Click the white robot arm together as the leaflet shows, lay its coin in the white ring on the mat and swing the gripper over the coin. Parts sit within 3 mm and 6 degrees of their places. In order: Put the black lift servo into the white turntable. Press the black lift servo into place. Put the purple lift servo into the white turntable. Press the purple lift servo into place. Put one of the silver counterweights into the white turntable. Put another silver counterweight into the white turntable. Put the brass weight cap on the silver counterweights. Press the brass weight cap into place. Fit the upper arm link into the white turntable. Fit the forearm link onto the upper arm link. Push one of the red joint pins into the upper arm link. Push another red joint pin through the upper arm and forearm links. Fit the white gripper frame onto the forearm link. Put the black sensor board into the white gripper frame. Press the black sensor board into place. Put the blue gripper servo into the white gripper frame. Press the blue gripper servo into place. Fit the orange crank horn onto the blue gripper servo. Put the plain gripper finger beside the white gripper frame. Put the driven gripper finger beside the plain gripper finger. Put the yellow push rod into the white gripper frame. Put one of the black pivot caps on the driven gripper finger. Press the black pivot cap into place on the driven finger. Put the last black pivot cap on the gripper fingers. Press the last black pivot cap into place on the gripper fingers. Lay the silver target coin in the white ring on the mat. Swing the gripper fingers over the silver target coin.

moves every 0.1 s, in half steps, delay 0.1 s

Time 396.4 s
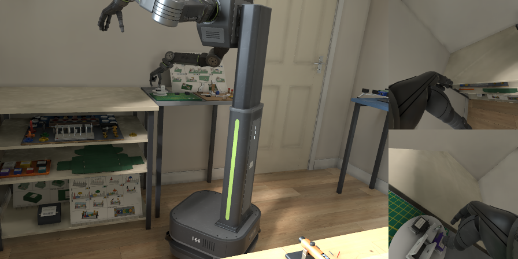C517 R444583765499600500402498479019t513518605i513561606m505537562r492534556l482533550e536534746 L416502609500600500587500450081t513510603i518411604m503410605r489410602l476412586e479483540

R568468500496498498500
R602474502494498497500
R633480501492496499500
R659486501490496497500
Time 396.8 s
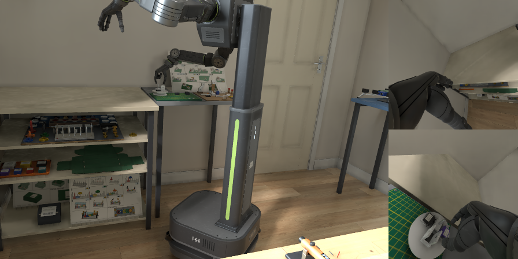C517 R454579765499600498402499479022t513516605i513564606m505537562r492534556l482533550e544535748 L416502609500600500587500450081t513510603i518411604m503410605r489410602l476412586e479483540

R675490501488494497500
R685494500486494497500
R689498500486492497500
R691498500486492495500e661452493
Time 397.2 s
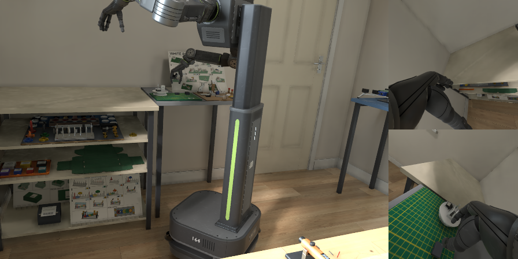C517 R481577765500600493403498476022t513516605i513564606m505537562r492534556l482533550e569534750 L416502609500600500587500450081t513510603i518411604m503410605r489410602l476412586e479483540

R691498500484492494500
R691498500484492494500
R689500500484492494500
R689502500486492495500
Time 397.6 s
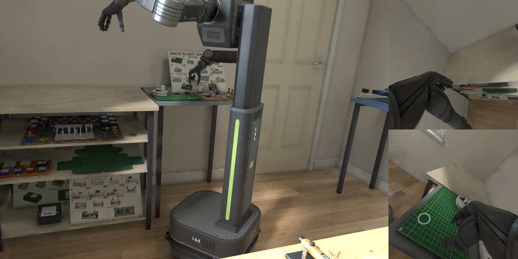C517 R510577764502599486404498473022t513516605i513564606m505537562r492534556l482533550e594526748 L416502609500600500587500450081t513510603i518411604m503410605r489410602l476412586e479483540

R687504500486492495500
R677512501488494495500
R665520502488494495500
R641534501
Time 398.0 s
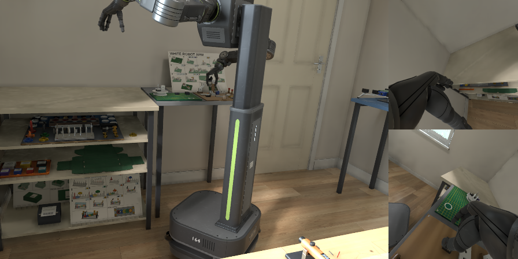C517 R538578764504598480405498469022t513516605i513564606m505537562r492534556l482533550e611517740 L416502609500600500587500450081t513510603i518411604m503410605r489410602l476412586e479483540

R618546501492496495500e531482469
R584556500e515486491
R556560499e502494504
R532552501498498498500
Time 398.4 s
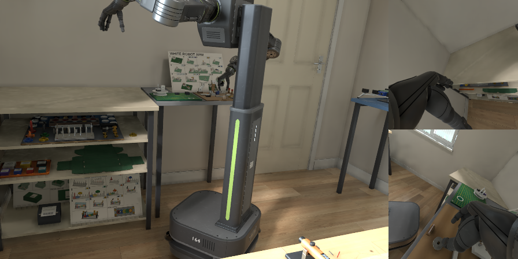C517 R555585764506597476405498468022t513516605i513564606m505537562r492534556l482533550e617514734 L416502609500600500587500450081t513510603i518411604m503410605r489410602l476412586e479483540

R516542500
hold
hold
hold
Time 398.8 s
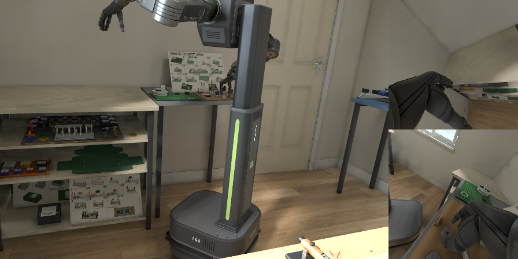C517 R558591764507597475406498467022t513516605i513564606m505537562r492534556l482533550e616515735 L416502609500600500587500450081t513510603i518411604m503410605r489410602l476412586e479483540

R500502500
hold
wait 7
R500510498
R498520498
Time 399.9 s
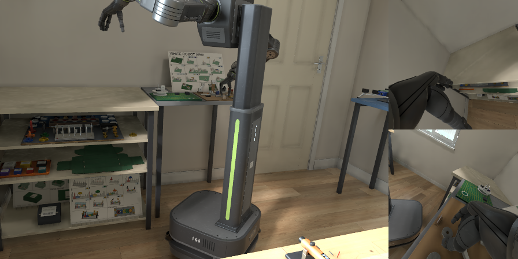C517 R558592764507597475406499467022t513516605i513564606m505537562r492534556l482533550e616515735 L416502609500600500587500450081t513510603i518411604m503410605r489410602l476412586e479483540

R498526500
R498524500
R500518500498500500500
hold
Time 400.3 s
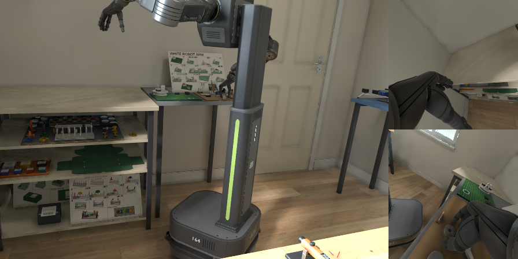C517 R558595764507597475406498467022t513516605i513564606m505537562r492534556l482533550e615517735 L416502609500600500587500450081t513510603i518411604m503410605r489410602l476412586e479483540

hold
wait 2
Rt500506500i500494500
hold
Ri500493500
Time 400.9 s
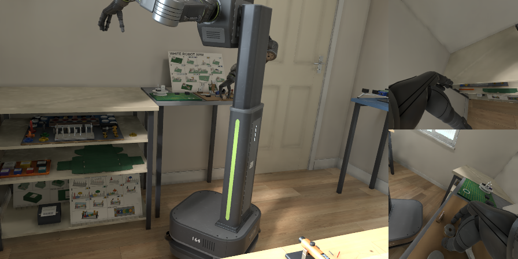C517 R558596764507596475406498467021t513516605i513563606m505537562r492534556l482533550e614518735 L416502609500600500587500450081t513510603i518411604m503410605r489410602l476412586e479483540

Rt499506500i500493500
Rt499506500i500493500
hold
Rt500506498i501494498
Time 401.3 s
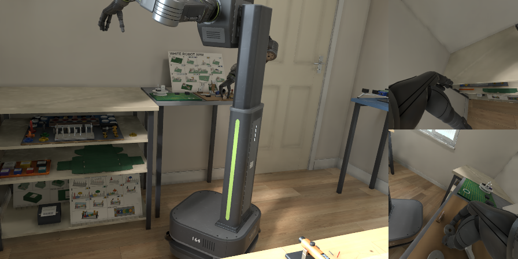C517 R558596764507596475406499467014t513519605i513555606m505537562r492534556l482533550e614518735 L416502609500600500587500450081t513510603i518411604m503410605r489410602l476412586e479483540

Rt500511497i501490496m500500498r500500498l500500499
Rt501516495i502485494m500500497l501500498
Ri502487496r500500497
Rm500500497l501500498
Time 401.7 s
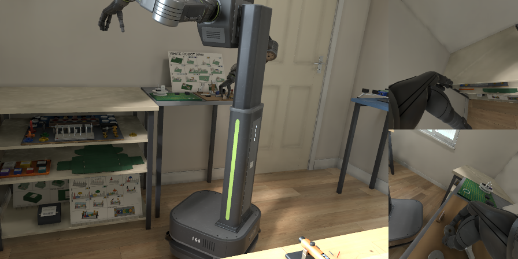C517 R558596764507596475406499467013t513520605i513553605m505537561r492534554l482533549e614518735 L416502609500600500587500450081t513510603i518411604m503410605r489410602l476412586e479483540

Rr500500498l500500498
Rm500500497r500500498l500500498
hold
Ri502486495m500500497r500500498l500500498
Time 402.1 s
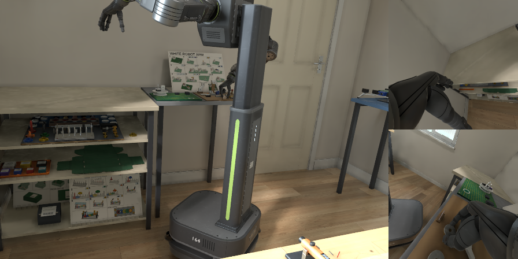C517 R558596764507596474406498467012t513521604i513554606m505537557r492534552l483533546e614518735 L416502609500600500587500450081t513510603i518411604m503410605r489410602l476412586e479483540

hold
Rm500500498r500500498l500501498
R500492500m500500498r500500498
R500478500500502500500
R498456500500506500500t501512497i502488496m500501498r499501498l500501499
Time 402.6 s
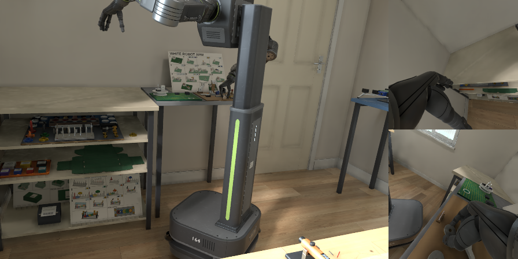C517 R558596764507596474406498467012t513521604i513554605m505537555r492534549l482533544e614518735 L416502609500600500587500450081t513510603i518411604m503410605r489410602l476412586e479483540

R490432499500512500500t500508498i501492498
R468416497500518500500t500507499i501494499m500500501r499501500
R438406496500526500500t500509498i501492498r500501500
R402412497500536500500t501510498i502490497m500499501
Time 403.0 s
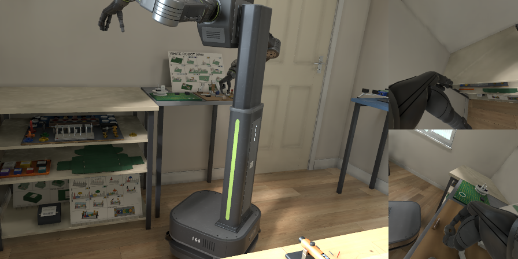C517 R556587764506596474404499472013t513520604i513554606m505538553r491535548l482534543e618514734 L416502609500600500587500450081t513510603i518411604m503410605r489410602l476412586e479483540

R366426493500544500500t501511498i502488497
R340450493500552500500t502513497i502487496m500500499r500501499
R324468491500556502500t502514497i502486496l500501500
R318484491500560504500t502515496i502486495
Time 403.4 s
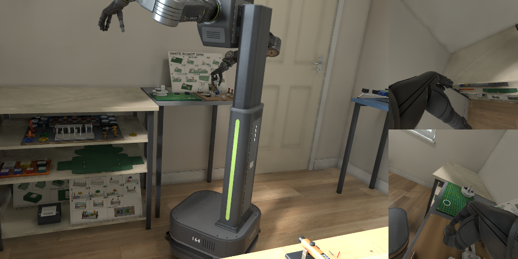C517 R538575763502597474400500492012t513521605i513554606m505537554r492535548l482534543e617513737 L416502609500600500587500450081t513510603i518411604m503410605r489410602l476412586e479483540

R316490490500562504500
R314494490502562504500e388596511
R314496490502562504500e365616487
R312496492502562504500
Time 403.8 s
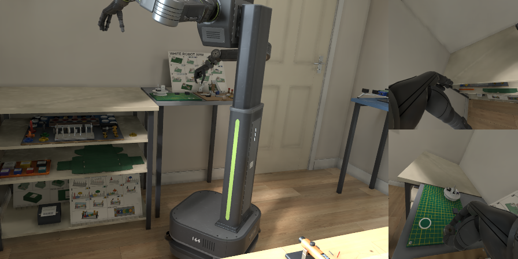C517 R510574762494596474403501524012t513521604i513554605m505537553r492536547l482535543e604522743 L416502609500600500587500450081t513510603i518411604m503410605r489410602l476412586e479482540

R312496490502562504500
R316496490504558502500
R326496489504552502500
R344498489504544502500
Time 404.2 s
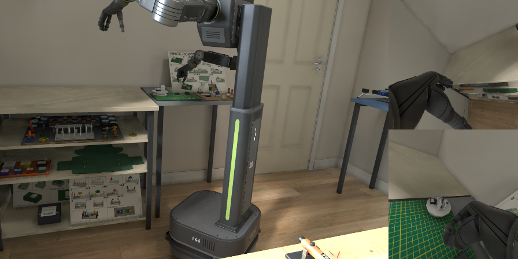C517 R481574761486596477416500554012t513521604i513554605m505537553r492536547l482535543e579540738 L416502609500600500587500450081t513510603i518411604m503410605r489410602l476412586e479482540

R364500489502536502500
R386504491502528500500
R406506493502520500500
R430512493502514500500
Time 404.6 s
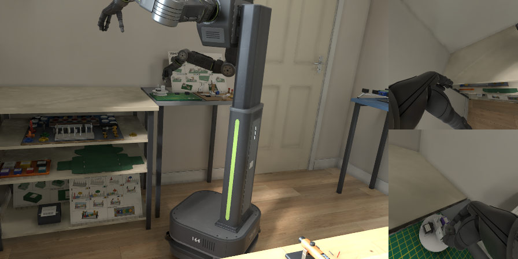C517 R459575760481596481429500571012t513521604i513554605m505537553r492536547l482535543e556546732 L416502609500600500587500450081t513510603i518411604m503410605r489410602l476412586e479483540

R456516496502510500500
R478516498
R492512499
Rt502510498i501490498
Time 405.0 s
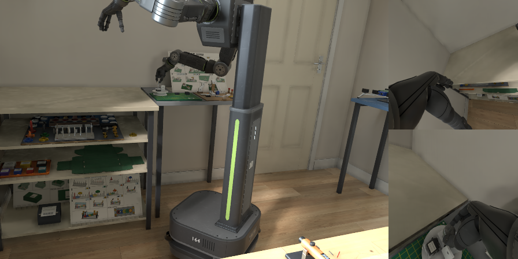C517 R450577760480596483434499575012t513521604i513554605m505537553r492536547l482535543e546546729 L416502609500600500587500450081t513510603i518411604m503410605r489410602l476412586e479483540

Rt502506499i500494499
Rt502507499m500500501r500500501l500499501
Ri501493498
Rt500507499m500500502r500499502
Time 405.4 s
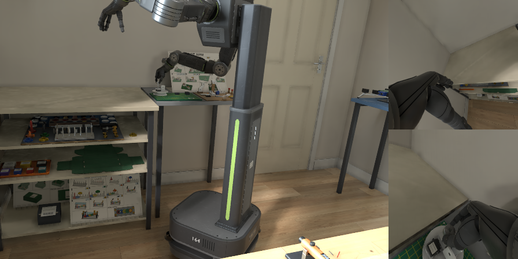C517 R449578760480597483434499575013t514521605i512555606m505537553r492536547l482535543e546546729 L416502609500600500587500450081t513510603i518411604m503410605r489410602l476412586e479483540

hold
hold
hold
hold
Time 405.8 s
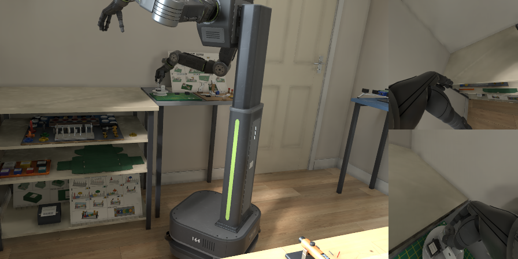C517 R449578760480597484434499575013t514521605i513554606m505537555r492535549l481534544e546546729 L416502609500600500587500450081t513510603i518411604m503410605r489410602l476412586e479483540

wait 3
R504498500
hold
R504498502
hold
hold
R502498500502500500500
R502500500506502499500
R502500500508502497500
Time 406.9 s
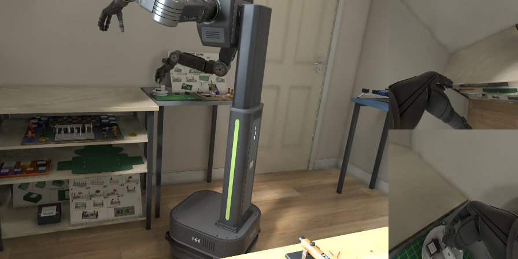C517 R449577760480597484434499575013t514521605i513554606m505537555r492535549l481534544e546546729 L416502609500600500587500450081t513510603i518411604m503410605r489410602l476412586e479483540

hold
hold
R502500500
R502502500
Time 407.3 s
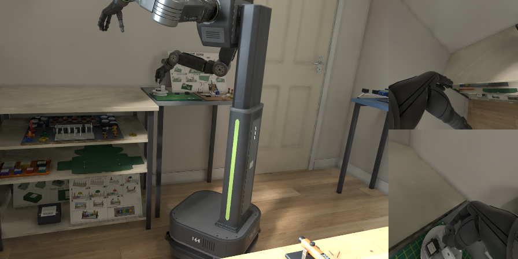C517 R449578760481597487435497576013t514521605i513554606m505537555r492535549l481534544e546546728 L416502609500600500587500450081t513510603i518411604m503410605r489410602l476412586e479483540

hold
R502504500
R502504500
R502506500
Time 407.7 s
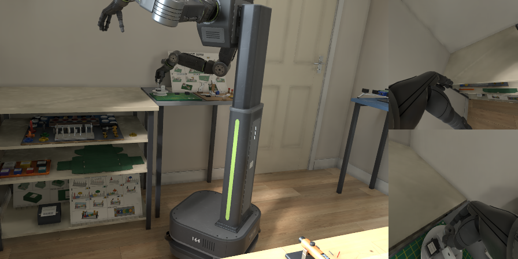C517 R449578760481597487435497576013t514521605i513554606m505537555r492535549l481534544e545546728 L416502609500600500587500450081t513510603i518411604m503410605r489410602l476412586e479483540

R502508500
R504510500
R504512500
R504514500
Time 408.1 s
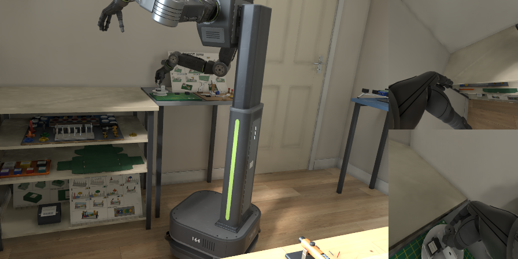C517 R449580760481597487435497576013t514521605i513554606m505537555r492535549l481534544e546546728 L416502609500600500587500450081t513510603i518411604m503410605r489410602l476412586e479483540

R502514500
R502514500
R502512502t499507498l501500501
R502512502
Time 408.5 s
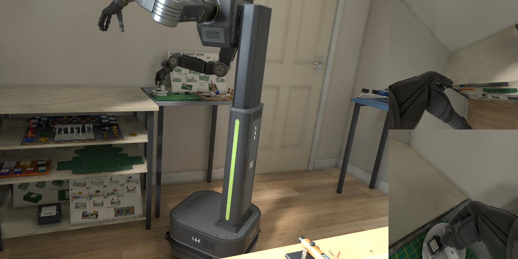C517 R449582760481597487435497576013t514521605i513555606m505537555r492535549l481534544e546546727 L416502609500600500587500450081t513510603i518411604m503410605r489410602l476412586e479483540

R504512500
R504512500
R504512500
R502510502
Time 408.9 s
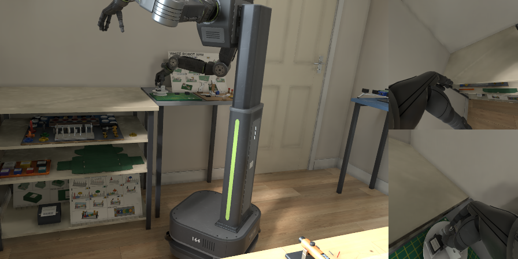C517 R449584760481597487435497576013t513521604i513554606m505537555r492535549l482534545e546546727 L416502609500600500587500450081t513510603i518411604m503410605r489410602l476412586e479483540

hold
hold
R504500500
R504500500
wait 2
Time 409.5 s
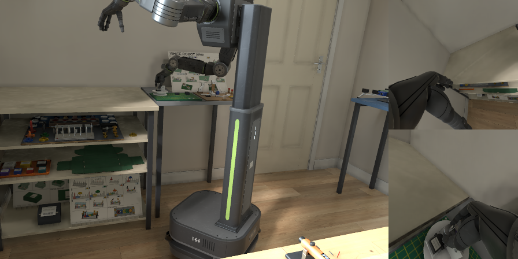C517 R449585760481597487435497576013t513521604i513554606m505537555r492535549l482534545e546546727 L416502609500600500587500450081t513510603i518411604m503410605r489410602l476412586e479483540

Rt500504499i500496499
Rt500499500i500499500
Ri500501500
Rt500498500i500502500
Rt500498500i500502500
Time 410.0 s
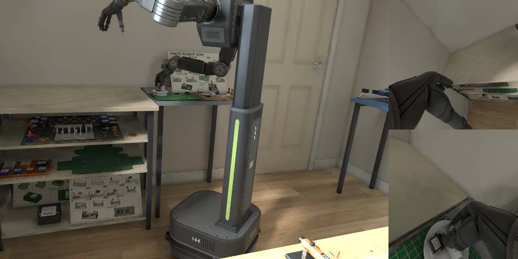C517 R449585760481597487435497576015t513519604i513556606m505537555r492535549l482534545e546546727 L416502609500600500587500450081t513510603i518411604m503410605r489410602l476412586e479483540

Rt500497500i500503500
Ri500505500m500500501r500500501l500500501
Rt500499500m500501503r500499503
Rt500501500i500502500m500500505r500499504
Rm500499505r500499504l500500501
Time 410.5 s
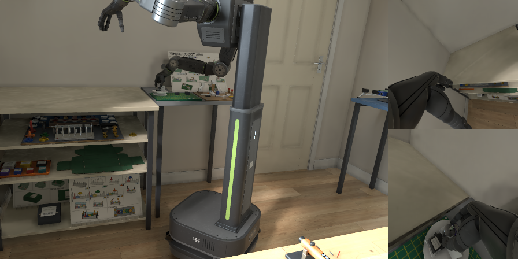C517 R449585760481597487435497576020t513517604i513561606m505537556r492535550l482534546e546546727 L416502609500600500587500450081t513510603i518411604m503410605r489410602l476412586e479483540

R502496500l501498503
R502492500m500499503r500500502
R502488500
R502482500m500500501r500500501l500500502
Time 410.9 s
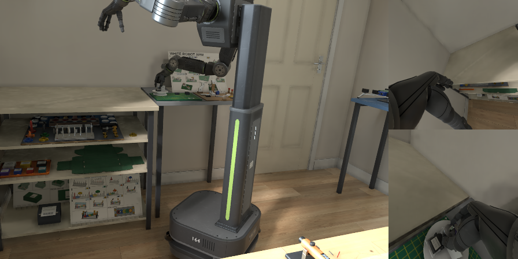C517 R449585760481597487435497576018t513518604i513561606m505536561r492534554l482533548e546546727 L416502609500600500587500450081t513510603i518411604m503410605r489410602l476412586e479483540

R502482500
hold
hold
hold
